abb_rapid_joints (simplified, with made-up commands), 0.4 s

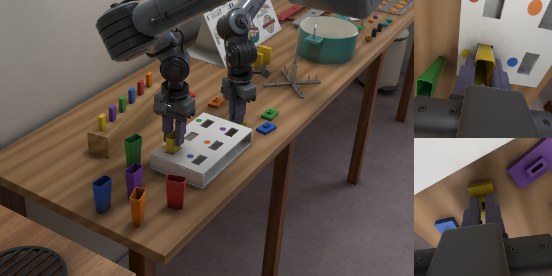R joints 53 29 -110 96 -54 -35 81, 292 -127 23, 0 0 -100, 94 -33 0, 12. L joints 58 34 -101 101 -65 -31 60, 340 145 86, 0 0 -100, -100 5 0, 25. Torso joints 743. Base. Camera -379 1350 969, 39 -75 -53, -88 -48 4
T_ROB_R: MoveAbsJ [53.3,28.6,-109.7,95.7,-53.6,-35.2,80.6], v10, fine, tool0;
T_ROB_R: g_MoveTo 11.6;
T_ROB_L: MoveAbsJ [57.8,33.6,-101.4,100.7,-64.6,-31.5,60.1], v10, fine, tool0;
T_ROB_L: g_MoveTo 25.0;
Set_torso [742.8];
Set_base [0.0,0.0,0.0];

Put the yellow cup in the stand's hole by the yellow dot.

T_ROB_R: MoveAbsJ [53.2,28.6,-109.7,95.6,-53.4,-35.1,80.5], v10, fine, tool0;
T_ROB_R: g_MoveTo 0.0;
T_ROB_L: MoveAbsJ [57.4,33.4,-101.5,100.1,-64.0,-31.6,59.5], v10, fine, tool0;
T_ROB_L: g_MoveTo 44.0;
Set_base [0.0,-0.1,0.0];
